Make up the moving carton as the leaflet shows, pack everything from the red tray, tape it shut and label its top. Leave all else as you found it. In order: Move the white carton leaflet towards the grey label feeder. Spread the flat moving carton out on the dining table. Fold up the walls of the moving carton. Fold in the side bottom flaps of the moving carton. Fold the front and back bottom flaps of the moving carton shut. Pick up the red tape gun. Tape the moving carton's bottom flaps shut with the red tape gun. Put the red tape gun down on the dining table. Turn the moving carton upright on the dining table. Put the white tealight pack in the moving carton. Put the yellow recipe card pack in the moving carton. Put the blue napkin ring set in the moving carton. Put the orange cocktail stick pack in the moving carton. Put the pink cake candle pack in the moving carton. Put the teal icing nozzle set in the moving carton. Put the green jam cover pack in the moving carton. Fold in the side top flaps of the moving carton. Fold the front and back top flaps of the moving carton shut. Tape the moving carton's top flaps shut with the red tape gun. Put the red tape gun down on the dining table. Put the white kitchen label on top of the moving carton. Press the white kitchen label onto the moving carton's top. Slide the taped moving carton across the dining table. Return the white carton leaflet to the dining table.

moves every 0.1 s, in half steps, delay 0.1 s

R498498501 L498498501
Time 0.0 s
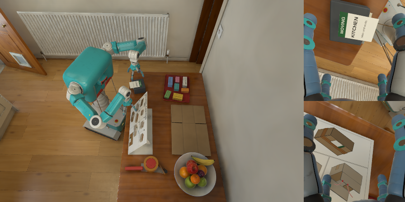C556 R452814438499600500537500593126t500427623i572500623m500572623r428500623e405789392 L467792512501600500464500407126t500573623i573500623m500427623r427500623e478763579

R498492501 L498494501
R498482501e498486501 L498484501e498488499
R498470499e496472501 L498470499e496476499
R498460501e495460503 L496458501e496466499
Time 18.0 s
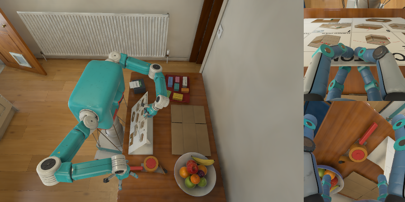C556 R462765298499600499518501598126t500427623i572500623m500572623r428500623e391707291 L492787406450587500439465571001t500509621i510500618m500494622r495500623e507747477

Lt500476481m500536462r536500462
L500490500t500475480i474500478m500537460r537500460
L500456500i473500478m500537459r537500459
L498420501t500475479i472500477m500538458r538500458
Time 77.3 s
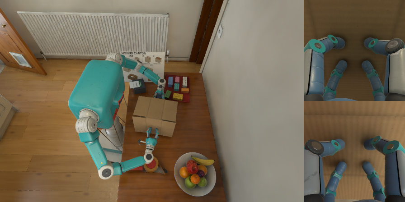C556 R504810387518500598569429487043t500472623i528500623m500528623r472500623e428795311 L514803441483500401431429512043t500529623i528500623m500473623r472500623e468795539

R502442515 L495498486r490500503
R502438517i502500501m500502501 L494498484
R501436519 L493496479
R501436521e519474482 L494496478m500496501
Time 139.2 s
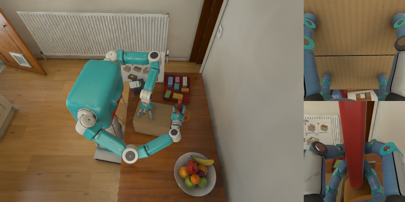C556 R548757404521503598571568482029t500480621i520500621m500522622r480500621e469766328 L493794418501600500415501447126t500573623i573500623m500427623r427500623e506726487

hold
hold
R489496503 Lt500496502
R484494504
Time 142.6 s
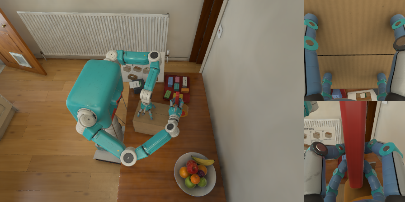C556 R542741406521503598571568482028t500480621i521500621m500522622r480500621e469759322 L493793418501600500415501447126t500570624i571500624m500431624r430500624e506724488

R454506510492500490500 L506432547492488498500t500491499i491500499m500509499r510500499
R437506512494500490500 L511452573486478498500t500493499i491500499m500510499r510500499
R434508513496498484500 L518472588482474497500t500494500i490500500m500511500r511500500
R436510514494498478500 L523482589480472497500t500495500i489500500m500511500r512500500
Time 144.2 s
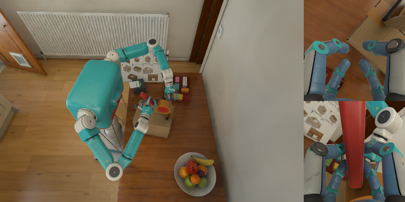C556 R497753416524503597597498476029t500480621i521500621m500522622r480500621e448768304 L542779434524588460470468410030t500525621i519500619m500482619r482500619e503727522

R458548509492500475500 L543502448
R461550508494500476500 L515498477499498498500
R469538506496500484500
hold
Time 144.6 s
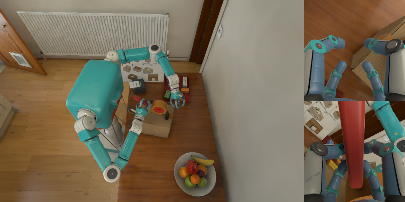C556 R487764418525502597593472476029t500480622i520500621m500522622r480500621e441775303 L552780423527587458475465410043t500528623i528500623m500472623r472500623e506730511

hold
L500498500
hold
B495500500
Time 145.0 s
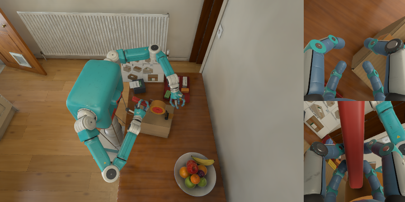C556 R486765418525502597593470477029t500480622i520500621m500522622r480500621e441775303 L552780424528587458474465410044t500528623i528500623m500472623r472500623e506730511

B484500501
B471500502
B459500503
B450500503
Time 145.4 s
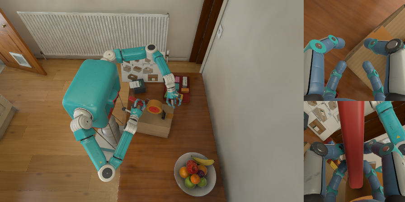C556 R474765420525502597593470477029t500480622i520500621m500522622r480500621e429775305 L540780426528587458475465410044t500528623i528500623m500472623r472500623e494730513

R496502499500500506500 B444500504
B440500505
B441500505
B445500505
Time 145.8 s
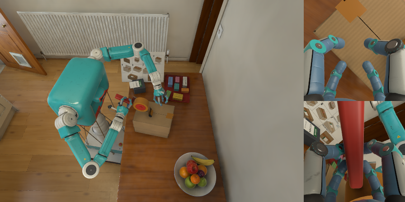C556 R449765425524502597593470478029t500480622i520500621m500522622r480500621e405775309 L515780431528586458475465410044t500528623i528500623m500472623r472500623e469730518

B452500505
Ri463501471m500459459r538501468 B463500504
B476500503
hold
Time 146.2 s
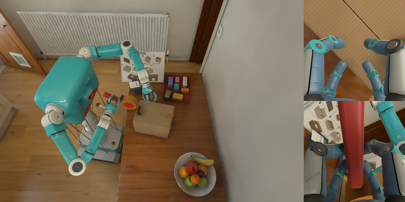C556 R434765428523502597593470478029t500480622i520500621m500522622r480500621e392775311 L499779435529586459476465410044t500528623i528500623m500472623r472500623e454730521

hold
hold
hold
hold
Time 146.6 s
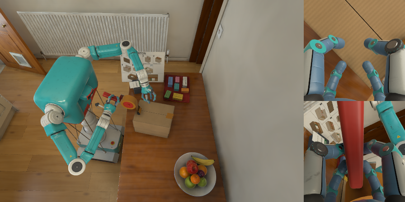C556 R433765428523502597593470479029t500480622i520500621m500522622r480500621e390775312 L499780435528587459476465409044t500528623i528500623m500472623r472500623e451730522

hold
hold
hold
hold
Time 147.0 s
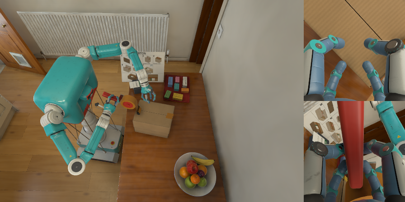C556 R433765428523502597593470479029t500480622i520500621m500522622r480500621e390775312 L499780435529587459476465409044t500528623i528500623m500472623r472500623e452730522

R498496499500500500500 L501516498 B500500500
R498496501 L503536497500502500500
R491500504499502498500 L503542497
R479504507500502494500 L502538499
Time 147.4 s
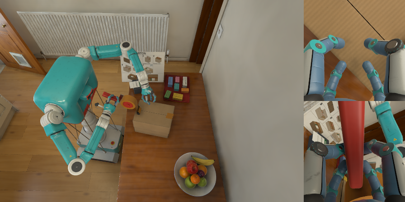C556 R433766428524503597592468479029t500480622i520500621m500522622r480500621e390775312 L500786435528587459476465410044t500528623i528500623m500472623r472500623e452734521

R473506509500502492500 L500532500
R473506509498502491500e483530508 L498524499500502500500
R466508509496502491500e477532508 L498518499
R461512508497502487500e468538510 L498520501
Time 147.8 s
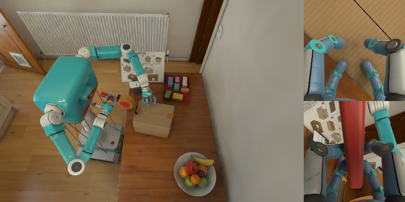C556 R426768430525502597590462478029t500480622i521500621m500522622r480500621e386781313 L500791435528586458475464410042t500528623i528500623m500473622r472500623e452737520

R459514507498500485500 L498522501
R462514508498500485500 Lm500496501
R476518506497500487500 Lm500495502r496500502
R487524503497500487500 Lm500494503
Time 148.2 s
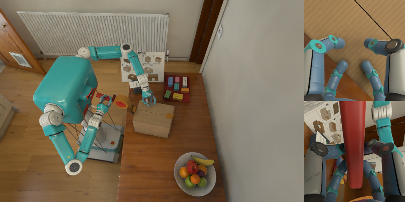C556 R418772432525501597586454478029t500480622i521500621m500522622r480500621e379788315 L500792435528586458474464410040t500528623i528500623m500475621r475500621e452737521

R493528502495500486500 Lm500493503r494500503
R493528502495500486500 Lm500492503
R494530500497500487500 Lm500491504r493500504
R498528501497500487500 Lm500490504r492500504
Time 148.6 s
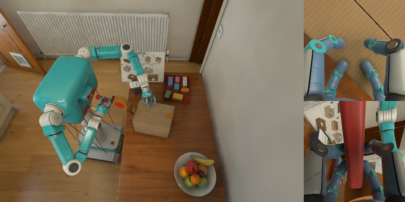C556 R417780432526501597581446479029t500480622i521500621m500522622r480500621e378788314 L500792435528586458474464410040t500528623i528500623m500475621r475500622e452737520

R506522500497498489500 Lm500489504
R518518496497498489500 Lr491500503
R522518496496500491500 Lm500488504r490500503
R524518494498502491500t500527481i462500469m500461469 Lm500487504r489500503
